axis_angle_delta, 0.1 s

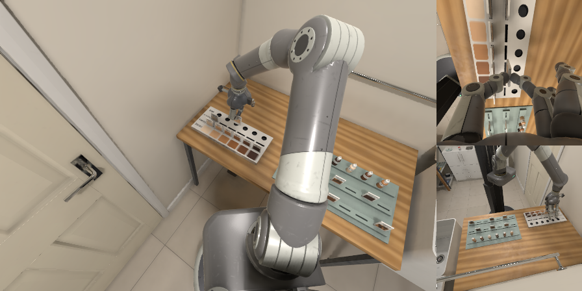R 660 -3 160, 8 -7 -99, 77 -63 11, 0, tips 0 -11 175, 30 100 175, 0 11 178, -30 99 175. Base. Camera 10 150 893, 55 -5 -84, -9 -100 0

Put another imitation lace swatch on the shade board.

position: 3.3 4.2 -2.4; rotation: 0.05 -0.95 0.31 0.6; gripper: 0.1; thumb: 0.0 1.2 -0.6; index: 0.0 0.0 0.0; middle: 0.0 -2.1 -1.0; ring: 0.0 0.0 0.0
base: 0.0 0.0 0.0
